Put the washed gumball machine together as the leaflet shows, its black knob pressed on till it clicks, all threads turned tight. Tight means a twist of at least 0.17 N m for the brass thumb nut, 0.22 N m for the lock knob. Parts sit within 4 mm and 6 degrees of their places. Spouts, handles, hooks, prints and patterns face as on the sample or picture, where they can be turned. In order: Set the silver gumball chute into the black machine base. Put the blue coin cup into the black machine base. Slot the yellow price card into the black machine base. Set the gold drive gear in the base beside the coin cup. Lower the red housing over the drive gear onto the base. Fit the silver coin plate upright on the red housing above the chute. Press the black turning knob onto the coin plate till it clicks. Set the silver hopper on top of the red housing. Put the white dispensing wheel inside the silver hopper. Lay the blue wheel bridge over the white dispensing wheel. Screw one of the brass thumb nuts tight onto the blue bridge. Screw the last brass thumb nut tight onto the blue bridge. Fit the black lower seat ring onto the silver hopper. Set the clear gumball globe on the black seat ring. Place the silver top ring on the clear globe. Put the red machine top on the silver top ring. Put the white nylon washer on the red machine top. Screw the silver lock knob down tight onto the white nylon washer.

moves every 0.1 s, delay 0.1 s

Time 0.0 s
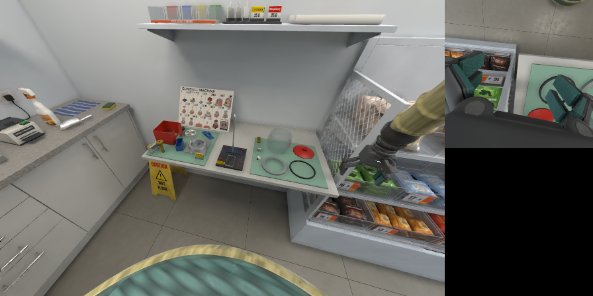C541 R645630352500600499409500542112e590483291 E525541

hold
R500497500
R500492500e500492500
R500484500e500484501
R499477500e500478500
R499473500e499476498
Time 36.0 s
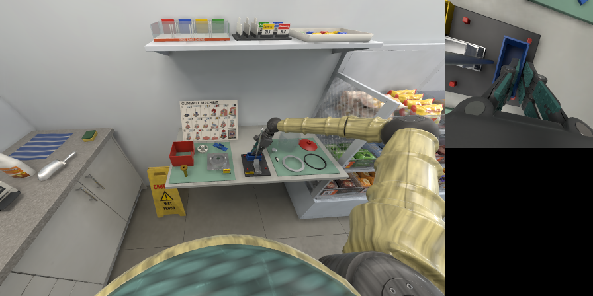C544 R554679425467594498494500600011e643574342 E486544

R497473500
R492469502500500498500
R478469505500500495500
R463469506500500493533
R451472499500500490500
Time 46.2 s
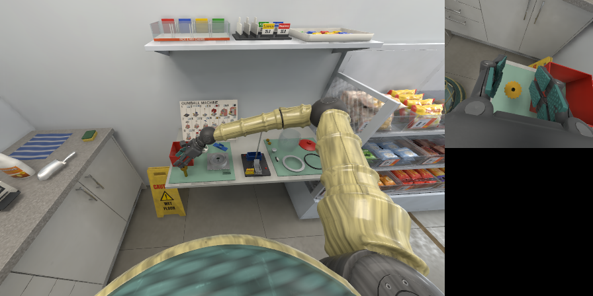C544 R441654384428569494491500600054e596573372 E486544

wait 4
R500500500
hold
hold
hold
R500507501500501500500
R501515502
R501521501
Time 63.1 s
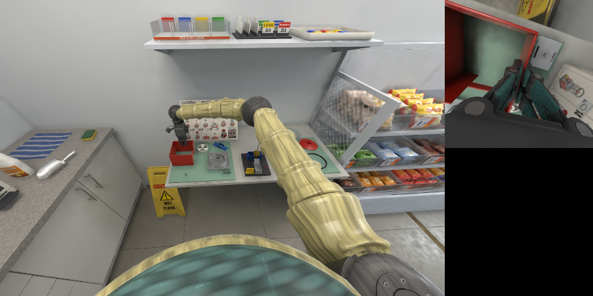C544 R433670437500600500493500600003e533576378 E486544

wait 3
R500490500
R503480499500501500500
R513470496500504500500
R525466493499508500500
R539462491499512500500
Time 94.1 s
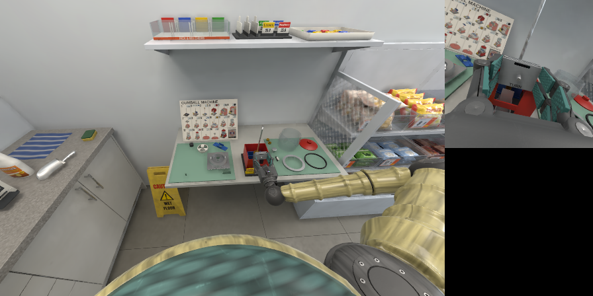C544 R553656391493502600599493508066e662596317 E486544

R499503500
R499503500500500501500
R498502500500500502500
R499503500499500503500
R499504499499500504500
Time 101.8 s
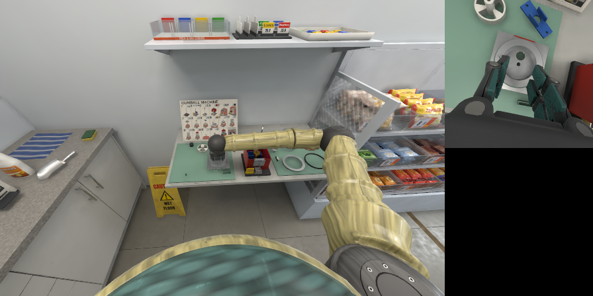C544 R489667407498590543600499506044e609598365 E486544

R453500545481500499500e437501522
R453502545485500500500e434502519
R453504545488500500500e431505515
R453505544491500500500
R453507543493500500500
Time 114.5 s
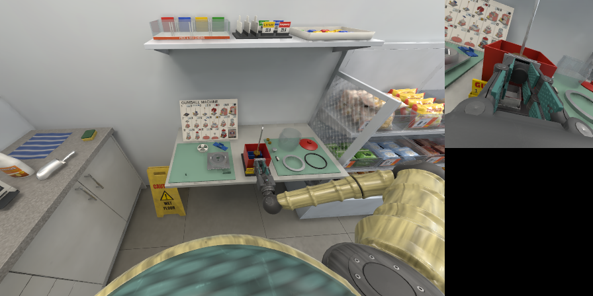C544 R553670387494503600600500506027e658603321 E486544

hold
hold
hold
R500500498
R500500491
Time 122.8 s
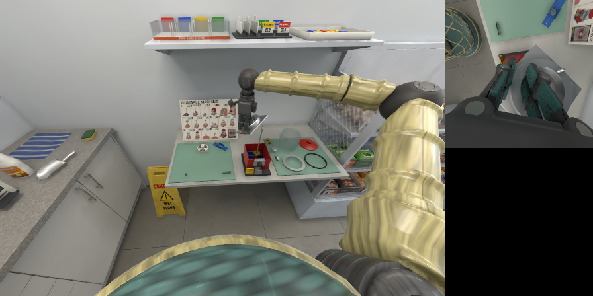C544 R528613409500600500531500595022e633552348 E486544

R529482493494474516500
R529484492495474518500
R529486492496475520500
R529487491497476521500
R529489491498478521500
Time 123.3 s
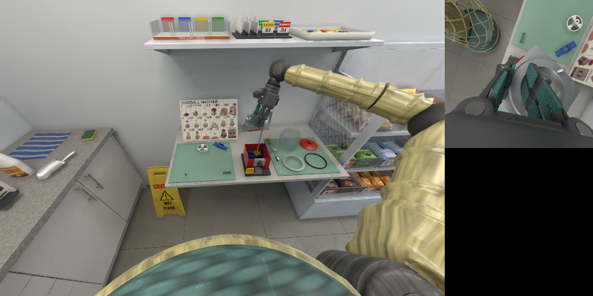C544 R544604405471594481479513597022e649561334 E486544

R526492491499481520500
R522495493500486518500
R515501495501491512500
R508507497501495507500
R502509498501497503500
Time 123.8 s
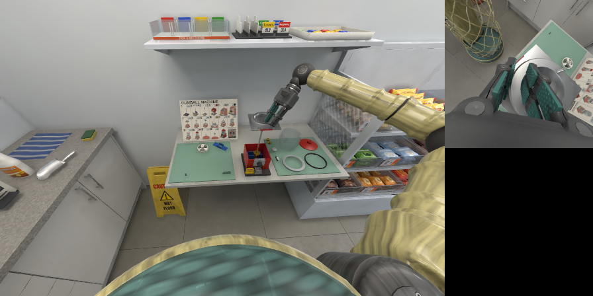C544 R557602401449579466447503585022e658568324 E486544

R500508499e502507498
R499504499
hold
R499498499501500501500
hold
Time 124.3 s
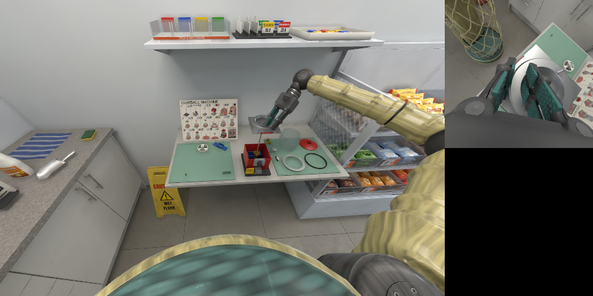C544 R558606401448578465445501584022e659570324 E486544

hold
R500499500501499500500
R500501499501498500500
R500503499
R499505499
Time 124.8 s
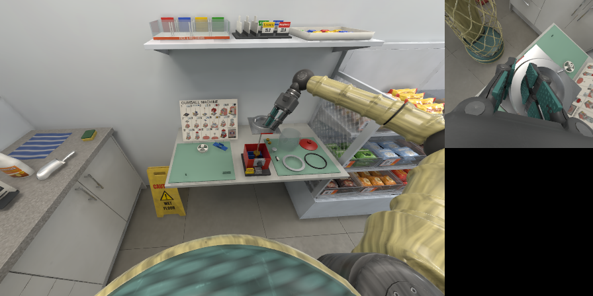C544 R558607401449578464444501583022e659570324 E486544

R499505499
R499504499
R500501500
hold
hold
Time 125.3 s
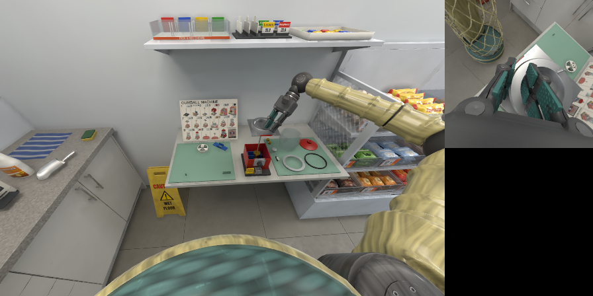C544 R558610401449578464444501583022e659571324 E486544

R499498499
hold
hold
R499498499
R498497499
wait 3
R500508499
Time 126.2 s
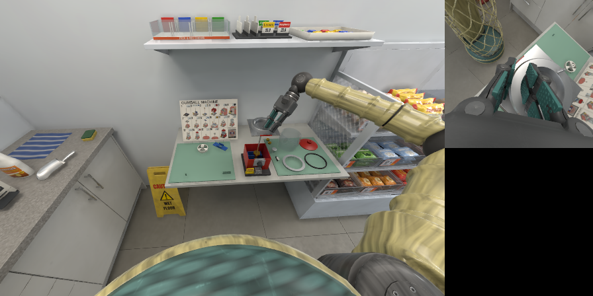C544 R557610401449578464444501583022e659571324 E486544

R500520499
R499532499
R499538499
R500542499
R500543499
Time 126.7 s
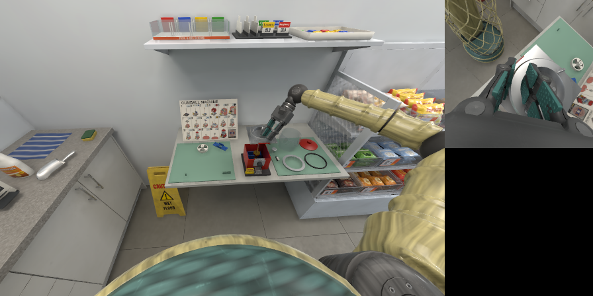C544 R557625400449578464444501583022e659574324 E486544

R499541500
R499540500
R500536499
R500529499
R500519499
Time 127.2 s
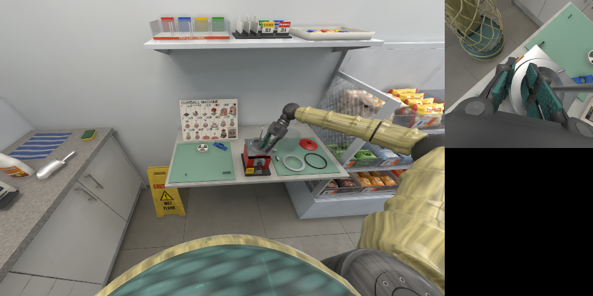C544 R558647400449578464443501582022e658578325 E486544

R499510500e499506501
R499506500
R499505499
R500502499
hold
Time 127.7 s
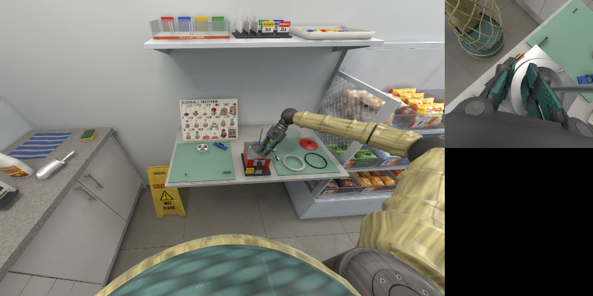C544 R557653400449578464443501582022e657580326 E486544

hold
R499500500500500500510
hold
hold
hold
R502495501
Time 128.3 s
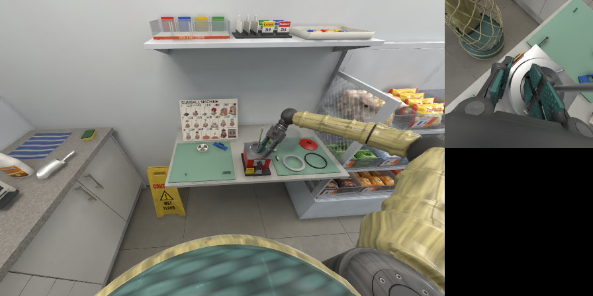C544 R558653400449578464444502583032e657580327 E486544

R507488504
R510482507501500500500
R510480506502500500503
R501484500505502499500
R486492490510506497500
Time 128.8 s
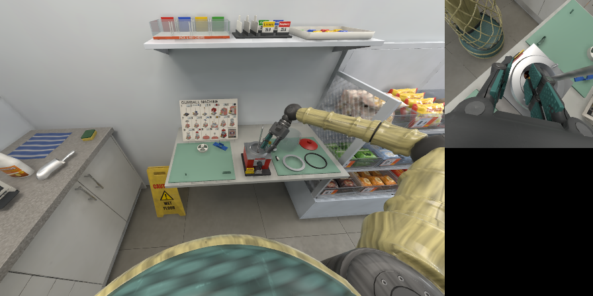C544 R561647403449578465444500583035e658579325 E486544

R469499481516510496500
R455501475521514495500
R447500477521518496500
R443500484516520498500
R442502492511520500500
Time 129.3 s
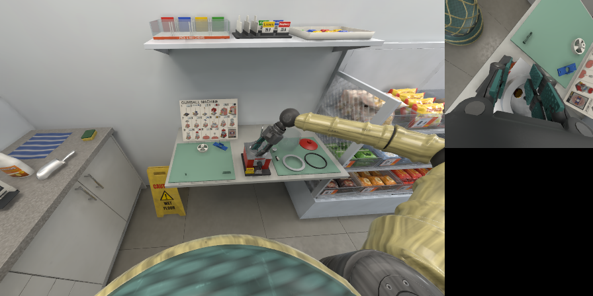C544 R544646394451587500461478589035e664577317 E486544

R441503501506521502500e479503533
R440504508502523504500e470506543
R438506516497524506500e461505550
R437507523493525508500
R438509530490525508500
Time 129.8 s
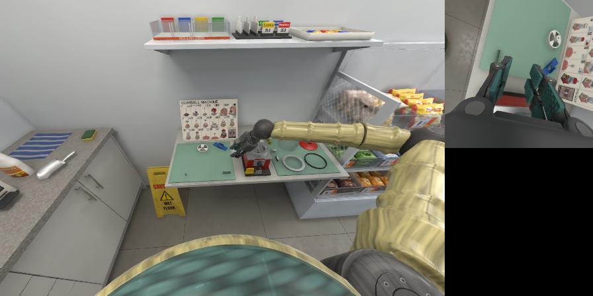C544 R513648396454585526500470595035e650578336 E486544

R441509534490525508500
R444510538492526509500e449518540
R447511541494526510500
R452515546497526510500
R455516549500526510500e451525526
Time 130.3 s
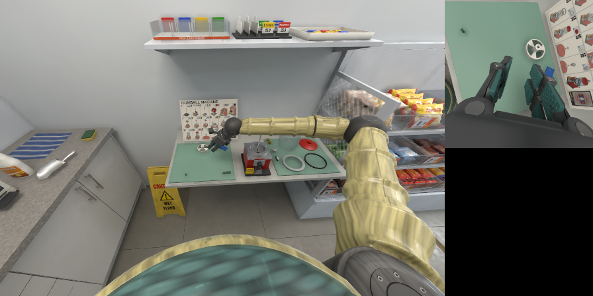C544 R483653414455583533546490588035e623584359 E486544

R461518551503525511500e455532520
R467518550505523511500e461534514
R477516542506518509500e469530509
R486514530506512506500
R493513516505507504500
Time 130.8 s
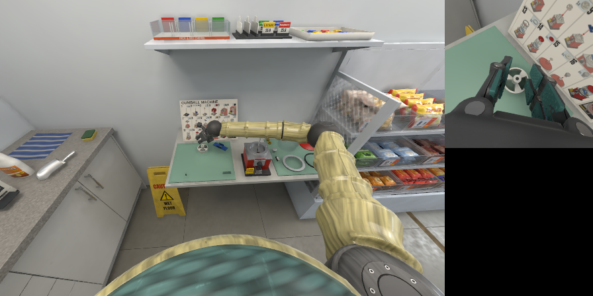C544 R464661439458573554579499562035e600598369 E486544

R498511507
R500507501
hold
hold
hold
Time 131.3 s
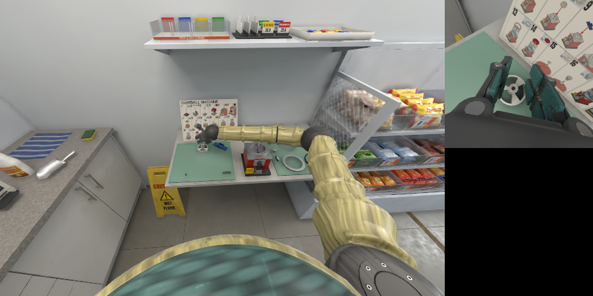C544 R462666443459569559582500557035e597603369 E486544

hold
R500500501
R501501501
hold
R500500500
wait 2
R500509500500501500500
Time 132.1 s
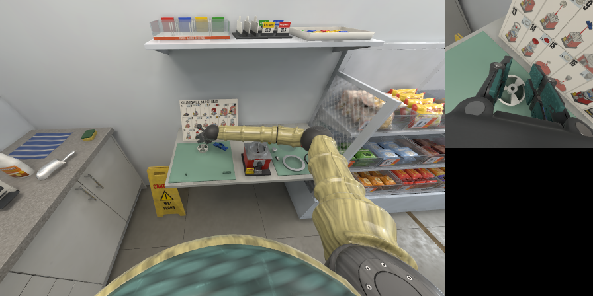C544 R462666443459569559582500557035e597603369 E486544

R501519499500502500500
R501525499
R500524500
R500519499
R500512499
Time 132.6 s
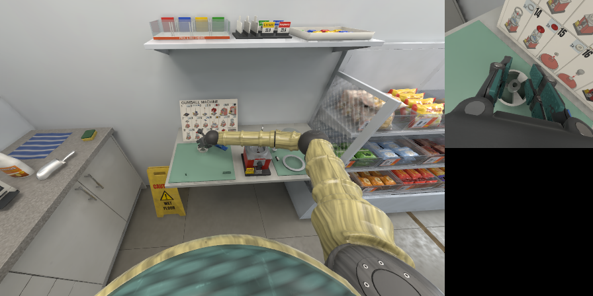C544 R462676443460569560583500555035e596608368 E486544

hold
R500501500
R500500500500500500475
hold
hold
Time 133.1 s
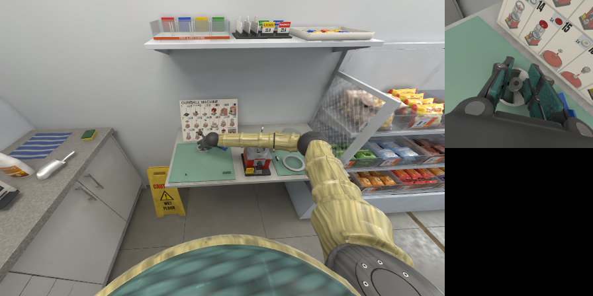C544 R462679443460569560583500555021e596609368 E486544

hold
hold
hold
R500490500e501498500
R500478500e503492501
R501462499500501500500e504482503
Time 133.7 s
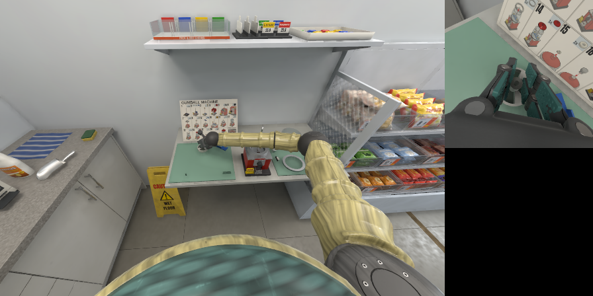C544 R463676443460569560583500555020e596609368 E486544

R503451497499501499500e507474503
R507442496499502499500e511469502
R514443493498505499500e514469500
R528453487497509498500e522473495
R539462482496512497500e527478491
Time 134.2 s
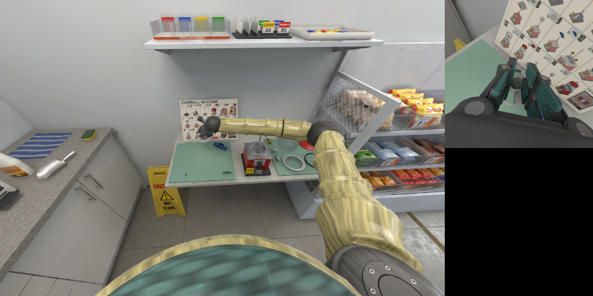C544 R468649441465571561586500550020e601596369 E486544

R547468480496514497500
R550468479496516497500
R551468479497518497500
R551467480497519498500
R551467482498520499500e526485485
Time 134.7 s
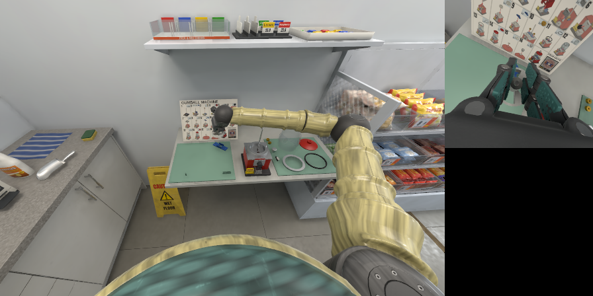C544 R493632431485575564597498525020e617585362 E486544

R552466483499521499500e524486485
R552466484500521499500e524486484
R553466484501520500500e526486481
R553468483502520500500e526487480
R554469483503519499500e526490479
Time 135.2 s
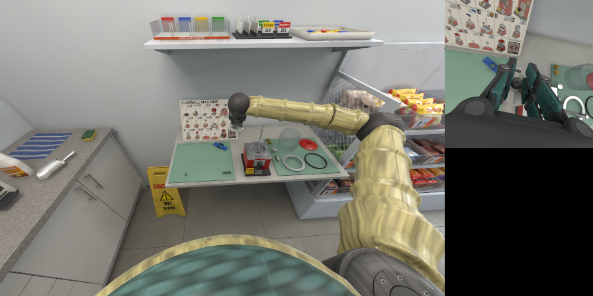C544 R521614422508575565599499489020e631577353 E486544

R554469484503518498500
R552471485504517499500
R544476486504514499500
R535482489503511499500
R522496493502507499500
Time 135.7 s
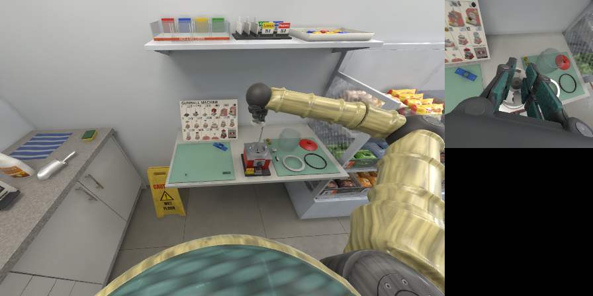C544 R547600415528571565592500461020e645573341 E486544

R512510496501504499500
R505514498501502499500
R502511499
R500505499
hold
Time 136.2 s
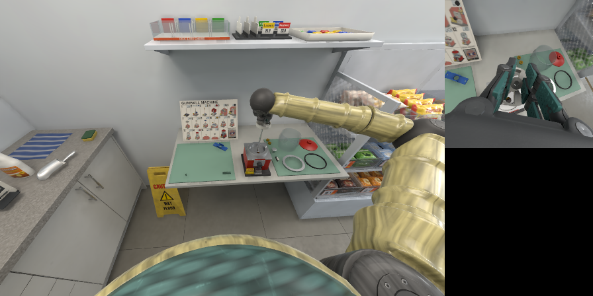C544 R553604413532569565590499456020e648574337 E486544

R499500500
hold
hold
hold
R499499499
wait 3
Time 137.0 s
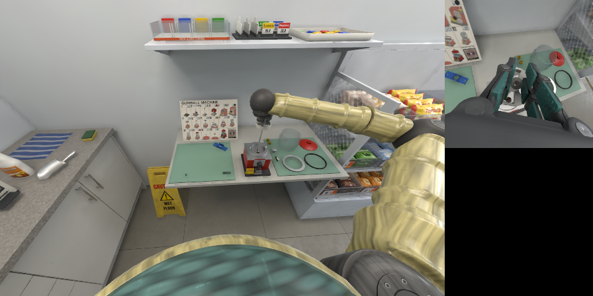C544 R553604413532569565590499456020e648574337 E486544

R499501500500501500500
R499503500
R499505499500501500500
R499506499e501506500
R499505499
R500504500
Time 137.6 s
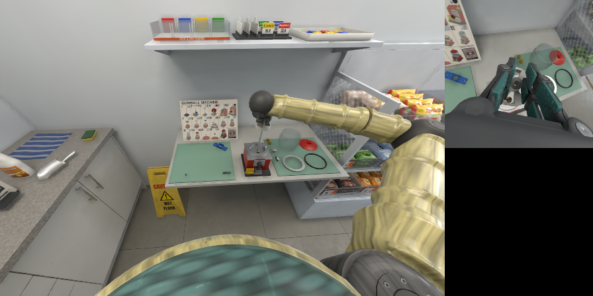C544 R552606413532569564589500455020e648575338 E486544

R499502500
hold
hold
hold
R500510499
